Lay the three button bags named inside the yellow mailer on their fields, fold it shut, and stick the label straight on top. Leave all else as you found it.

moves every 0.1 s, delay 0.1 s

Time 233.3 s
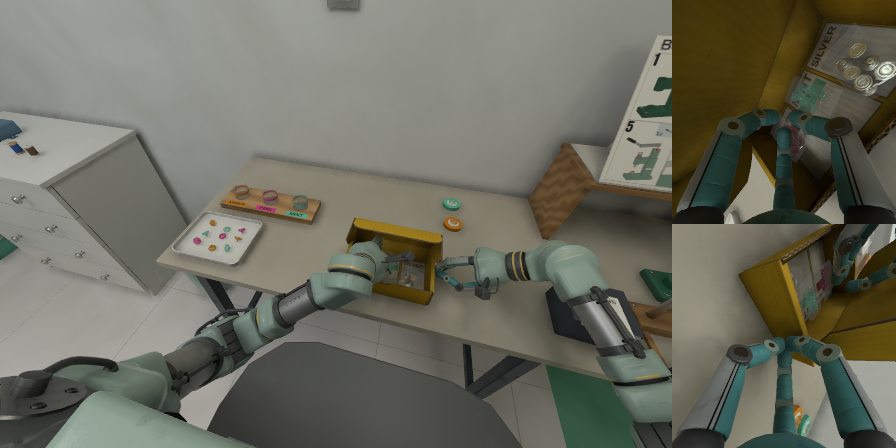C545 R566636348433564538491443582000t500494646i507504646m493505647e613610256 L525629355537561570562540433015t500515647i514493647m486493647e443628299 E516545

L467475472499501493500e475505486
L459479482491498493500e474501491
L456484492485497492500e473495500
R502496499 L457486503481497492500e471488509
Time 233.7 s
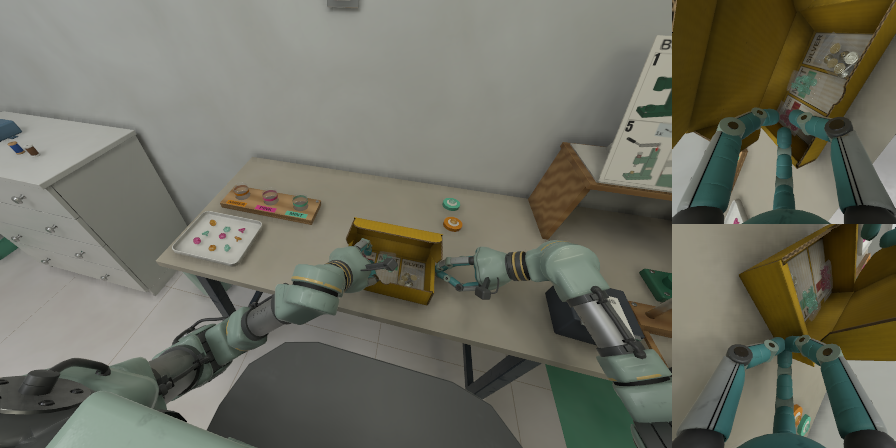C545 R566636348433564538491443581000t500494646i507504646m493505647e613610257 L513621346543560567565532431015t500515647i514493647m486493647e433629296 E516545

R505494498 L461488509480497492500t500504500i503498500m497498500e468482516
R509490498 L465489512479497492500t500512500i510494500m490494500
R510488498499500501500 L469490514479497492500t500517500i515491500m486491500
R511485499 L473491515479497491500i512493500
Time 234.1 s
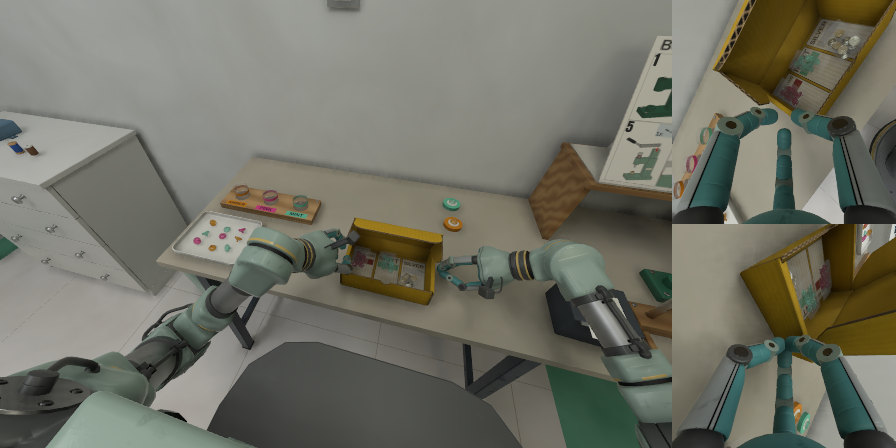C545 R568634347433564538491443582000t500494646i507504646m493505647e615608256 L500618349547571553569507428029t500523647i519489647m481489647e421622301 E516545

R511483500498500501500i496498498 L477491517479497491500
R509481501497500501500t500495500i502502500m498502500 L482492518479497491500
R507480503497500501500t500481501i513508501m486508501 L486492519479497491500
R505480504496500501500t500477500i520512500m478513500 L490493519479497491500
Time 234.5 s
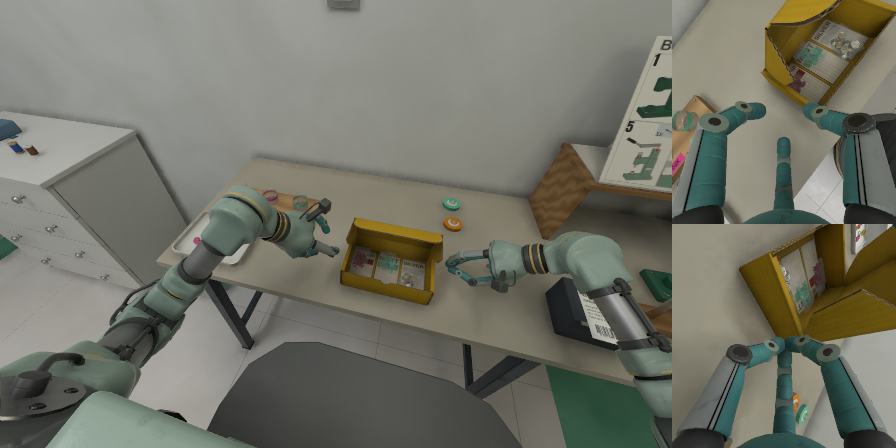C545 R572629348432564536492445583001t500493646i508505646m493505647e617605257 L493615354553576537571484432049t500533647i528484647m472484647e414615306 E516545

R504479505496500501500t500478500i518510500 L493494520479497491500e500485516
R503479505496500501500 L497494521479498491500e506487517
R501479506497500501500t500495500m495502500 L501495521480498491500
R499479505497500501500 L504495521480497492500
